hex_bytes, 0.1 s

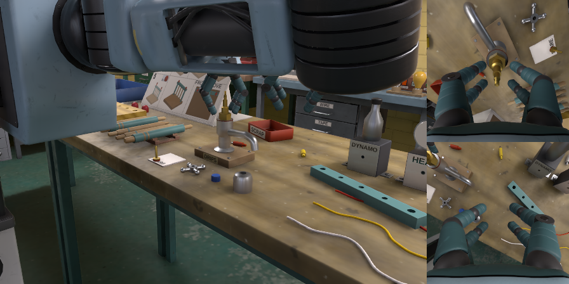R 153 127 675, 12 91 38, 95 0 -30, 37, tips 18 -26 131, 19 27 131, -19 26 131, -19 -26 131. L 25 188 887, 0 100 0, -98 0 -19, 37, tips 19 27 131, 19 -27 131, -19 -27 131, -19 27 131. Base. Camera 1174, 0 30 95, 100 -1 0

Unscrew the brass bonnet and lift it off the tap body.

800800800800800800AC780080080080080080080080080080080080080180280C800800800A9E800800800800800800800800800800800800800800800
